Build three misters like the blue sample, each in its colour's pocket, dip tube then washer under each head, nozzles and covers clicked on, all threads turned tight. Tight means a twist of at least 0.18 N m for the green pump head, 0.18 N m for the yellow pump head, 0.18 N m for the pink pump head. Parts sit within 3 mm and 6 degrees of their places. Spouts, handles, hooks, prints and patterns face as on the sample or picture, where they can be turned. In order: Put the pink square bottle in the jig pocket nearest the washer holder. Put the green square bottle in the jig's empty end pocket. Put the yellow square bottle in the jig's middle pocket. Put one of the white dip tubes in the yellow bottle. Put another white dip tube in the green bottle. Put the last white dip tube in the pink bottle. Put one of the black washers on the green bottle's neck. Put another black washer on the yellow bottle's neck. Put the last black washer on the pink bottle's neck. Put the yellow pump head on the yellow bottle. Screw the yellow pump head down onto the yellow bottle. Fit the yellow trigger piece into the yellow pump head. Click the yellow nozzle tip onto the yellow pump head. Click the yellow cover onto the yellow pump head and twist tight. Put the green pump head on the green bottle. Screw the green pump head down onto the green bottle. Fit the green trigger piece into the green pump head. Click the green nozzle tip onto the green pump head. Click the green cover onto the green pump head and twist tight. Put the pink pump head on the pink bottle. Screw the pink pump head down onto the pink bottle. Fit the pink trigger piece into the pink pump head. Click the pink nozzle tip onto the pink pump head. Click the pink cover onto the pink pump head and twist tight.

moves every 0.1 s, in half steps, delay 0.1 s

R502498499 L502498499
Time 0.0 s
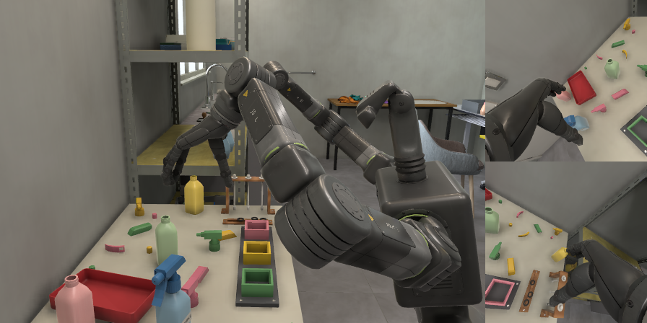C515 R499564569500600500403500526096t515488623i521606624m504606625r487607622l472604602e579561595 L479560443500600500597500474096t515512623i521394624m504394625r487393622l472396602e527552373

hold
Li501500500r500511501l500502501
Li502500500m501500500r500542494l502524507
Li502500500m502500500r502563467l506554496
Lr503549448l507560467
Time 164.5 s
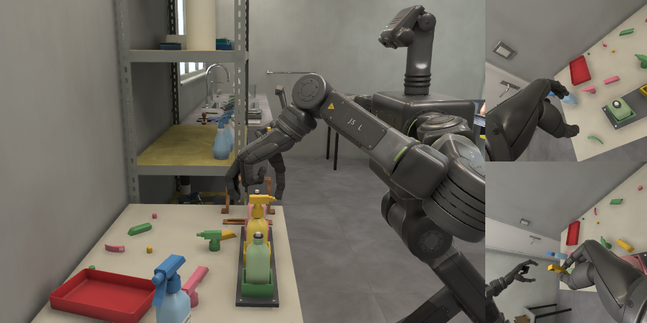C515 R522562527504505400409541499000t516536624i517553625m506545563r490543556l478542551e570550647 L508567442500600500600500498068t515495624i524412625m506411625r490460566l478461559e582550389

R545608439
R539608441e487634450
R529608443e507644446
R517610446e527644441
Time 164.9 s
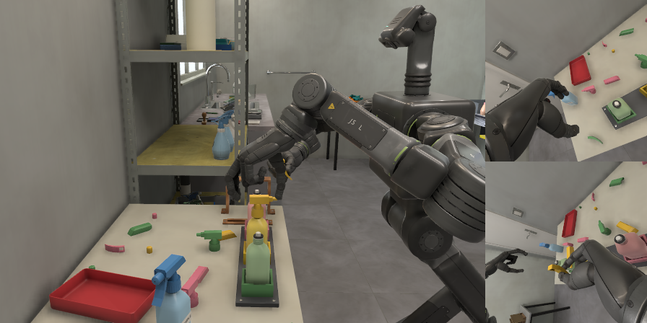C515 R530580516504505400409541499000t516536624i517553625m506545563r490543556l478542551e566569640 L508567442500600500600500498068t515495624i524412625m506411625r490460566l478461559e582550389

R499586460e529610451
R483554476e519564466
R480524490e510530482
R486510496e506516490
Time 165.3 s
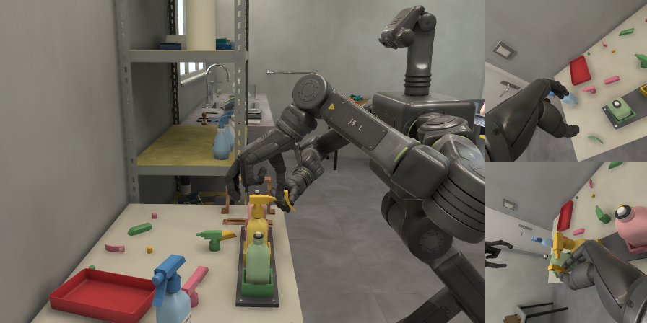C515 R529598507504505400409541499000t516536624i517553625m506545563r490543556l478542551e571592630 L508567442500600500600500498068t515495624i524412625m506411625r490460566l478461559e582550389

R494504500e506512494
Re506512496
hold
hold
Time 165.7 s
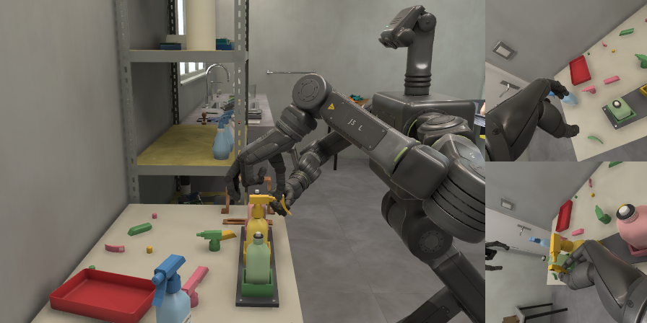C515 R528599506504505400409541499000t516536624i517553625m506545563r490543556l478542551e572595629 L508567442500600500600500498068t515495624i524412625m506411625r490460566l478461559e582551389

hold
R494498502502500504500
R486498502504500506500
R482498502
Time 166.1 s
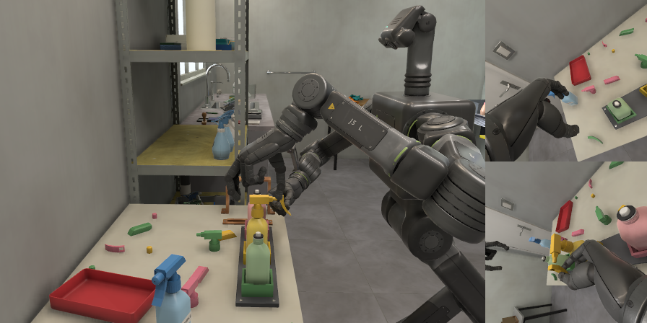C515 R527599506504507400408539499000t516536624i517553625m506545563r490543556l478542551e571594629 L508567442500600500600500498068t515495624i524412625m506411625r490460566l478461559e582550389

R480498502
R480500502
R480498502
R480498502
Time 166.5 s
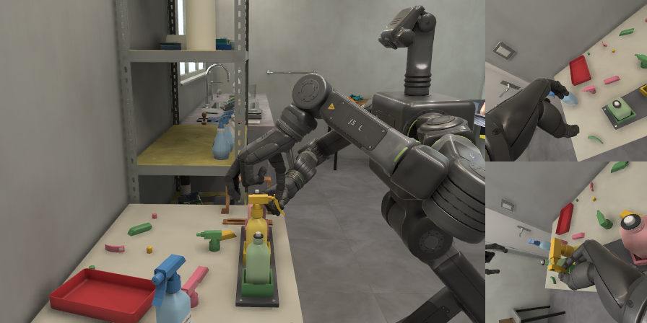C515 R523599507504507400408538500000t516536624i517553625m506545563r490543556l478542551e569593628 L508567442500600500600500498068t515495624i524412625m506411625r490460566l478461559e582550389

R482498502
R488498502500502502500
hold
hold
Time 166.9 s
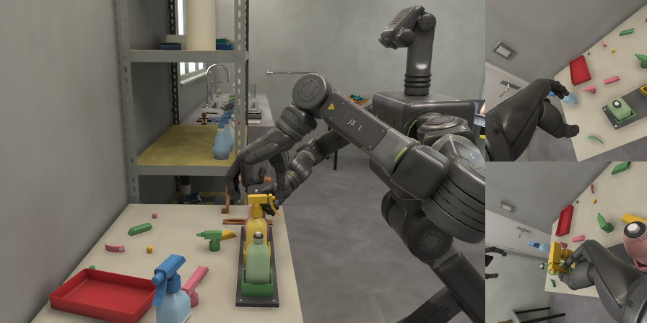C515 R520599507503508400407538500000t516536624i517553625m506545563r490543556l478542551e568592628 L508567442500600500600500498068t515495624i524412625m506411625r490460566l478461559e582550389

hold
Rt501505498i501495498 L491508522500504500500t500495500i500506500m500506500
R502500504t499500500i500499500 L479522545500510500500t500489500i500512500m500511500
R500500506t500499500i500501500 L466542577500518500500t500499500i500501500m500501500
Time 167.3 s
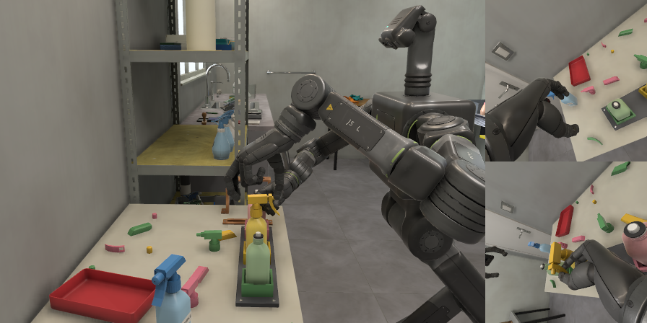C515 R520599506503508400407538500000t516536624i517554625m506545563r490543556l478542551e568592627 L507568444500600501600500496062t515492625i524416625m506415626r490460566l478461559e581551389

Rt500499500i500501500 L454552597500526500500t500494500i499502500m500502499r500500499
Rt501498500i500502500 L449560611500534500500t500499500i500503500m500503500r500499500
R500498504t501497500i500503500 L447560613500538500500t500496500i500505500m500505500r500499500
R500496514t500496500i499504500 L447564615500544500500t500496500i500504500m500505500r500500501
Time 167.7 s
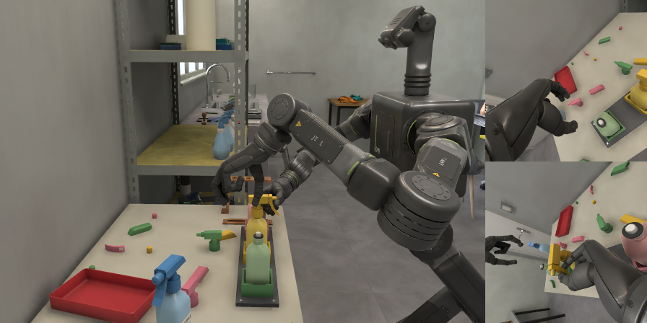C515 R520599507503508400407538500002t516533624i517556626m506545563r490543556l478542551e568592628 L496581466501600500597499474050t515486625i524422625m506421625r490459566l478461559e564560400

R503492526t500498500i499505500m500499504r500499502l500499503 L449562613500546502500t500493499m500502499r500500499e432534566
R507472532504498500500t499500500r500498506 L449562615500548502500t500499500i500501500m500501500r500501500
R511444530510496500500m500499508r500499505l501498506e479428535 L449560613500548502500t500497500i500502500m500502500
R517406526522494501500l500499503e457388535 L447560611500548502500t500501500i500500499m500500501
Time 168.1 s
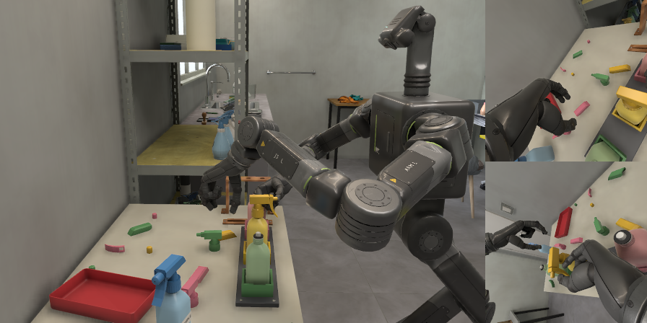C515 R521595512504510401408538501006t515531624i516561626m506543568r490541561l478540555e568585633 L486593488501600500583499445043t515482624i524424625m506424625r490460566l478461559e550566414

R523376523532492503500m500501504r500500502l500500503 L447564613500548502500t500501500i500499500
R527358521542490503500m500500502r500500502l500500502e448352515 L447562613500544502500i500499500
R529356521548488503500m500500502r500500502 L449562611502542502500
R531354521552486505500m500500502r500500502 L449558609502538502500
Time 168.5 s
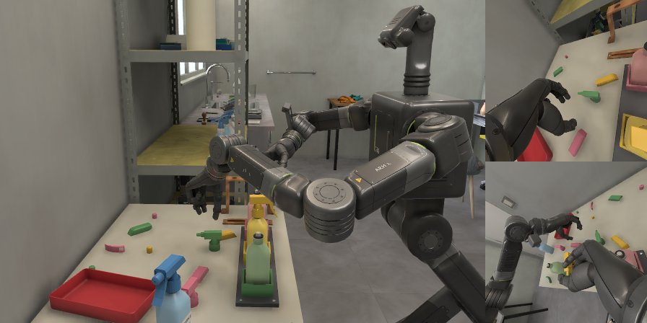C515 R525570518508536407407536505006t515532624i516561626m506543573r490541563l478540558e558557637 L475606511501600499562499422044t515482624i524424625m506423626r490460566l478461559e539571434

R531352521556486509500m500500502l501500501 L450558603502532502500
R531352523558486509500r500499501 L460544583500522502500
R531354523560486511500r500499501 L471532559500514502500
R529354525562484512500r500499501l500499501 L485514530
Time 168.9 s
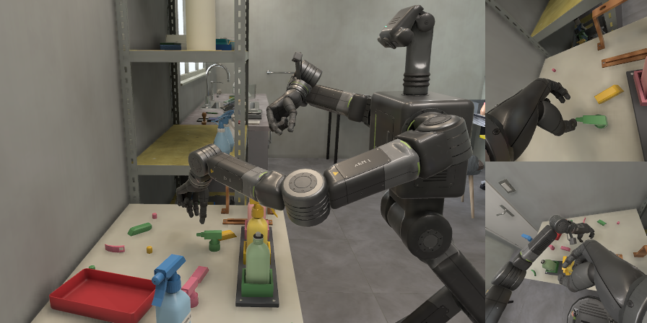C515 R530546523512565425405529509006t515532624i516561626m506543574r490541565l479540559e554534633 L467616527501600499548499412044t515483624i524424625m506423626r490460566l478461559e535573452

R527356529562484512500e515364442
R525360539558484513500e533374449
R519372550554486515500
R510408566546488515500 L502498498
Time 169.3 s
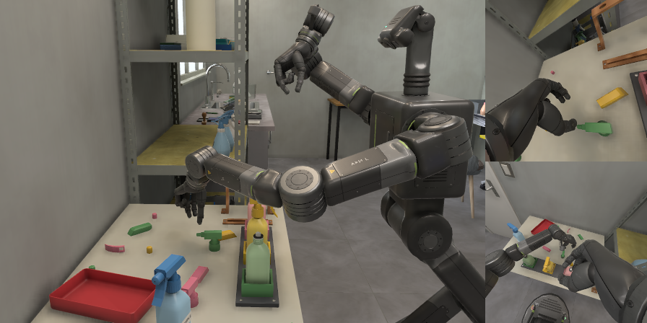C515 R535517533510592463401514508006t515532624i516561626m506543574r490540566l479539560e559502621 L466617530500600500547500412044t515483624i524424625m506423626r490460566l478461559e534573458

R496450578540490513500e548458511
R482506586536492511500e549484537
R474548589536492511500e535514551
R468586585530494511500e515548558
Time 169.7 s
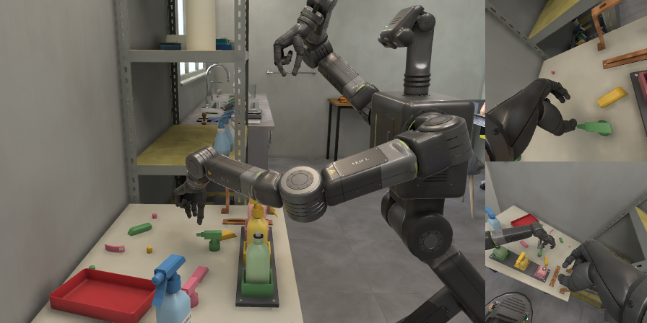C515 R532515551504599489400505504006t515532624i516561626m506543574r490540566l479539560e567499626 L466617530500600500547500412044t515483624i524424625m506423626r490460566l478461559e534573458

R466604579522496509500e512564562
R466612573512498506500e516576566
R468612573506498502500e524582567
R472612573
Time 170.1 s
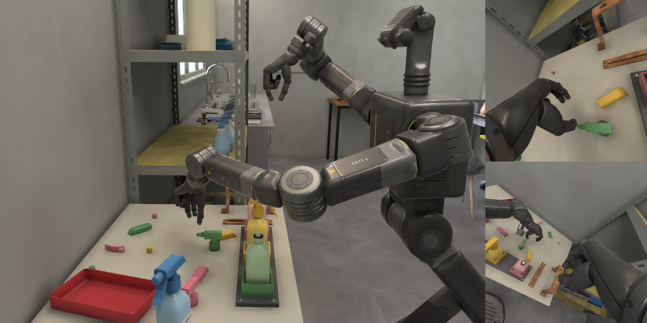C515 R524537567500600500400500502006t515532624i516561626m506543574r490540566l479539560e571513639 L466617530500600500547500412044t515483624i524424625m506423626r490460566l478461559e534573457

R474610575 L502496498
R476604581
R478594585
R486566574
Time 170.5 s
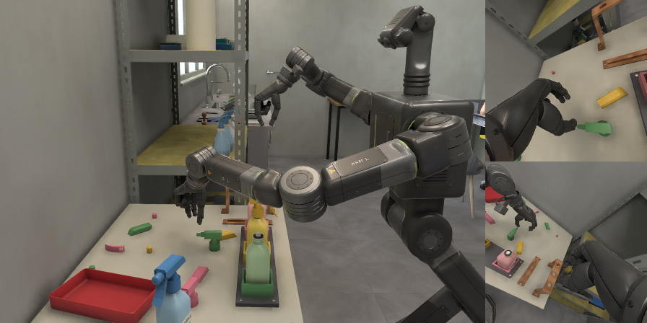C515 R519558583501600500400501502006t515532624i516561626m506543574r490540566l479539560e580529651 L466617530500600500547500412044t515483624i524424625m506423626r490460566l478461559e534573457

R493542560
R499518532
hold
R502498498
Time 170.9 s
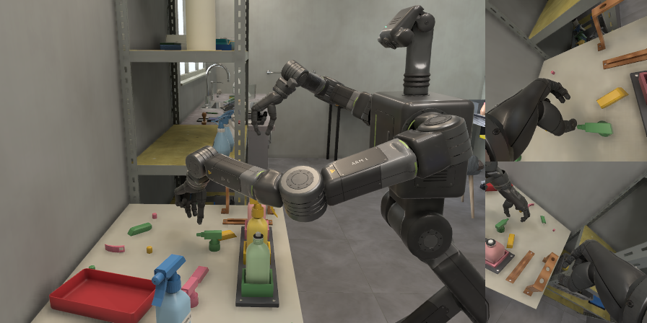C515 R518565592500600500400500502006t515532624i516561626m506543574r490540566l479539560e587535654 L466617530500600500547500412044t515483624i524424625m506423626r490460566l478461559e534573457

hold
hold
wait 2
R502496494 L502496498
hold
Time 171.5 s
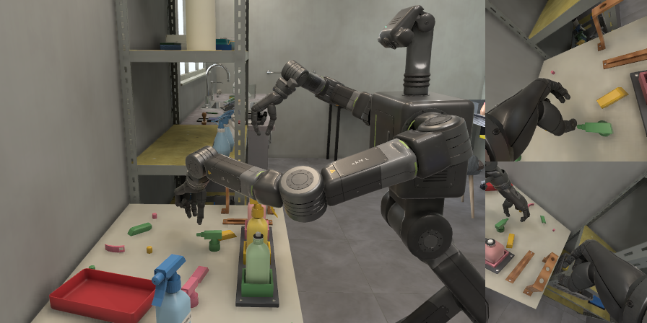C515 R518565592500600500400500502006t515532624i516561626m506543574r490540566l479539560e587535654 L466617530500600500547500412044t515483624i524424625m506423626r490460566l478461559e534573457

R502496494
hold
hold
L504496498
B503501500
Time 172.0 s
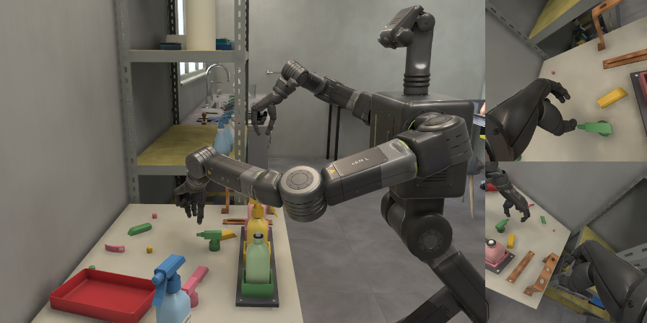C515 R518564591500600500400500502006t515532624i516561626m506543574r490540566l479539560e587534654 L466617530500600500547500412044t515483624i524424625m506423626r490460566l478461559e534573457

B512506499
B527512499
B540519498
B548522498
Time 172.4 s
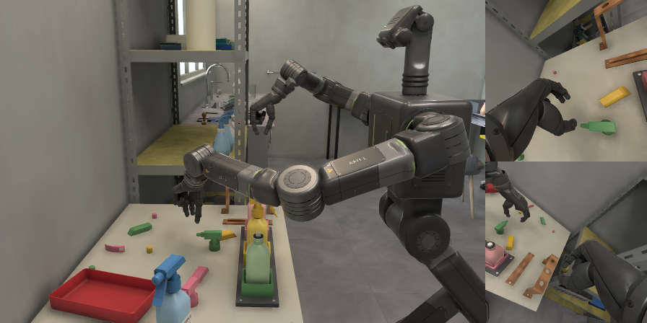C515 R513564589499600499400499502006t515532624i516561626m506543574r490540566l479539560e577534650 L460615528499600499547500412044t515483624i524424625m506423626r490460566l478461559e524573453

B551524498
B548522498
L506494502 B539518498
B526512499
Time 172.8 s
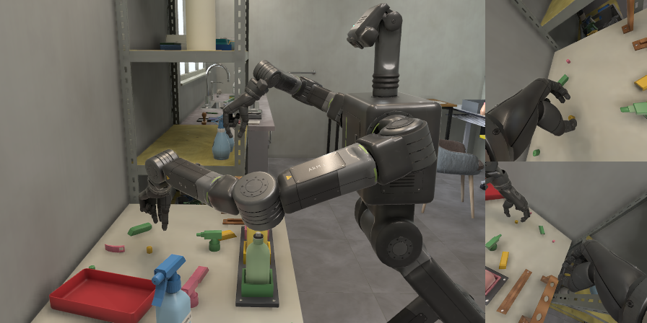C515 R489565579501600500400501503006t515532624i516561626m506543574r490540566l479539560e559535642 L437618518501600500546500411044t515483624i524424625m506423626r490460566l478461559e504573445

B512505499
hold
hold
hold
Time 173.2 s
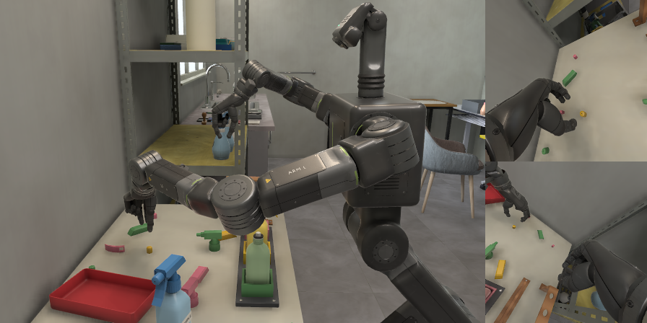C515 R487564578500600500400500503006t515532624i516561626m506543574r490540566l479539560e556535641 L433616517500600500546500411044t515483624i524424625m506423626r490460566l478461559e501573443

hold
hold
hold
hold
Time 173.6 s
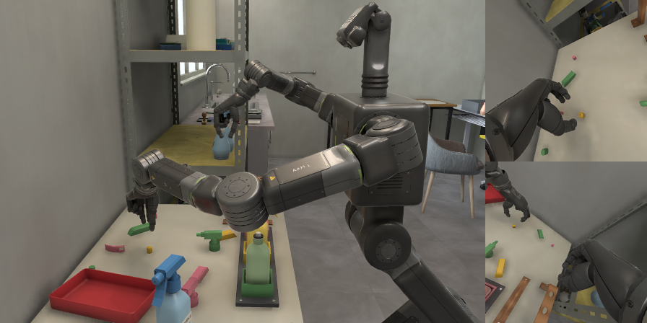C515 R486565578500600500400500503006t515532624i516561626m506543574r490540566l479539560e555534640 L433617517500600500546500411044t515483624i524424625m506423626r490460566l478461559e500573444

hold
hold
hold
L500514496
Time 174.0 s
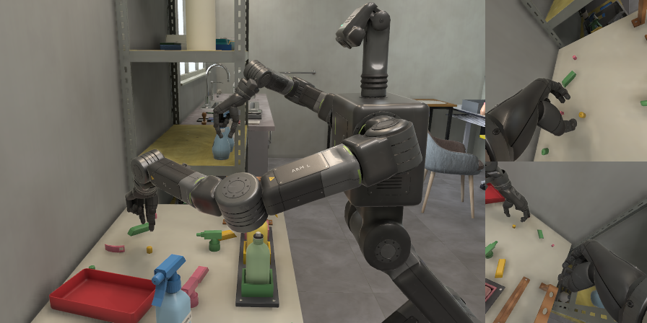C515 R487564579500600500400500503006t515532624i516561626m506543574r490540566l479539560e556534641 L433617517500600500546500411044t515483624i524424625m506423626r490460566l478461559e500573444

L500528494
L500536494
L500530494
L502518496
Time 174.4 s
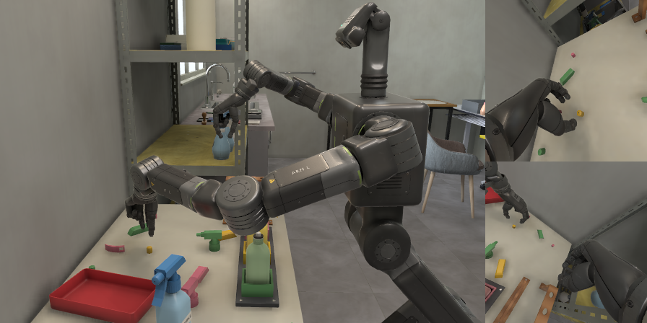C515 R486564578500600500400500503006t515532624i516561626m506543574r490540566l479539560e556534641 L433622517500600500546500411044t515483624i524424625m506423626r490460566l478461559e501576445

L502510498
hold
hold
L502498498
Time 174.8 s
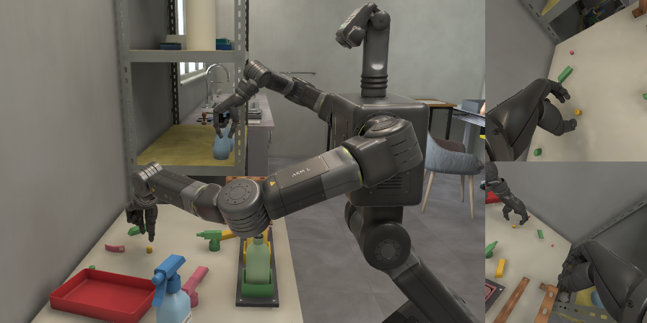C515 R486564578500600500400500503006t515532624i516561626m506543574r490540566l479539560e556534641 L433625517500600500546500411044t515483624i524424625m506423626r490460566l478461559e502576445

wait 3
L502512498t500497500i500502500m500504499
L502528498t500495500i500505500m500506499
L502542498500498500500t500495500
L502542498t500496500i500504500m500504500
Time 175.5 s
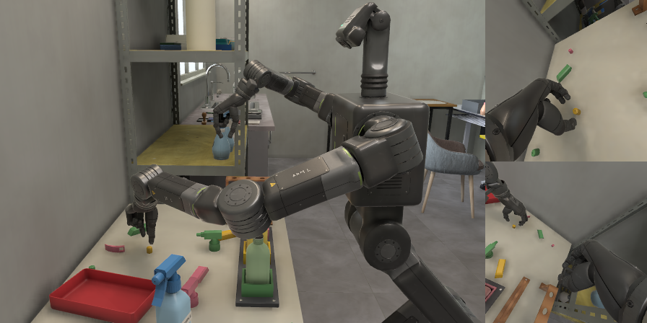C515 R486564578500600500400500503006t515532624i516561626m506543574r490540566l479539560e556534641 L433628517500600500546500411037t515479624i524427625m506428625r490460566l478461559e502579446

L502538498t500496500i500504500m500504500
L502526498t500496500i500504500m500504500
L502514498t500496500i500504500m500504500
Lt500496500i500504500m500504500
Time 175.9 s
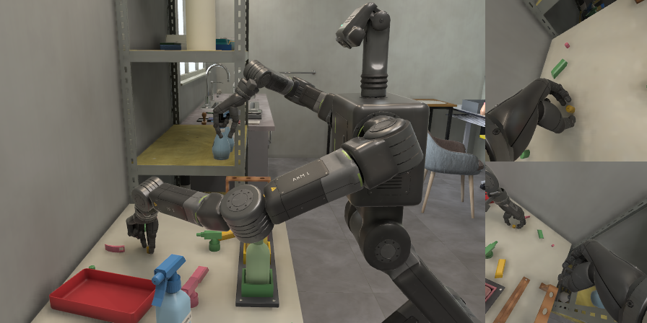C515 R486564578500600500400500503006t515532624i516561626m506543574r490540566l479539560e556534641 L433636517500600500547500412027t515474624i524432625m506433625r490460566l478461559e504581448

Lt500496500i500504500m500504500
Lt500495500i500504500m500504500
Lt500496500i500504500m500504500
Lt500495500i500504500m500504500
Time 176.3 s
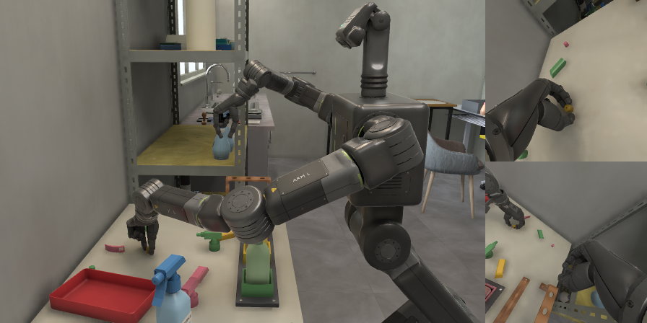C515 R486564578500600500400500503006t515532624i516561626m506543574r490540566l479539560e556534641 L433636517500600500547500412017t515469624i524437625m506438625r490460566l478461559e504581448

Lt500495500i500505500m500504500
Lt500495500i500505500m500504500
Lt500499500i500501500m501500500
Lt500491497i499503498m500503498r500499499
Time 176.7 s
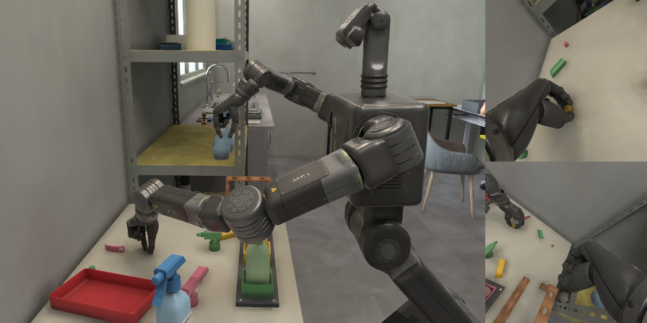C515 R486564578500600500400500503006t515532624i516561626m506543574r490540566l479539560e556534641 L433636517500600500547500412010t515466625i524441626m506441626r490460566l478461559e504581448

Lt501484494i498506497m499506497r500500497l501500498
Lt502479492i498509497m499509496
Lt502482493r500500497l501499497
Li498511497m500510496r500500497
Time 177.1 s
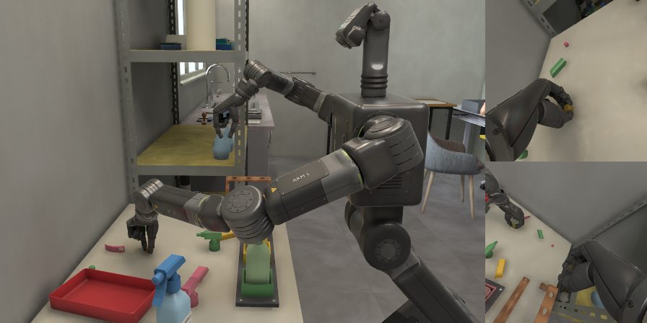C515 R486564578500600500400500503006t515532624i516561626m506543574r490540566l479539560e556534641 L433636517500600500547500412007t515463624i524441625m506441625r490460563l479461557e504581448

Li498511496r500500497l500500498
L502494498r500500497l500500498
L502482498
L502466498t502482493i498509496r500499497l500499498
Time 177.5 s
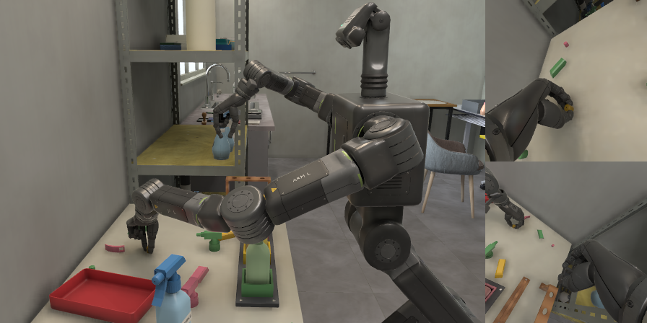C515 R486564578500600500400500503006t515532624i516561626m506543574r490540566l479539560e556534641 L433636517500600500547499412007t515464624i524442625m507442625r490460560l479460554e503581447

L510438494
L520412489e492470456
L535388483r500499499l500499498e492462442
L551380478e496462436
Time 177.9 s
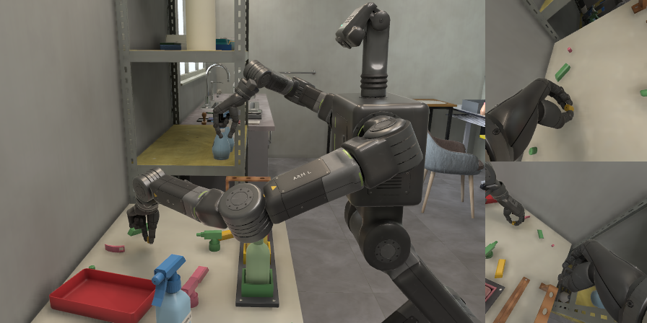C515 R486564578500600500400500503006t515532624i516561626m506543574r490540566l479539560e556535641 L435622515500600500547500412007t515464624i523441625m507442625r490459558l478459552e502576439

L559380474e500462438
L557388474r499499499e502462446
L545408478
L533434485
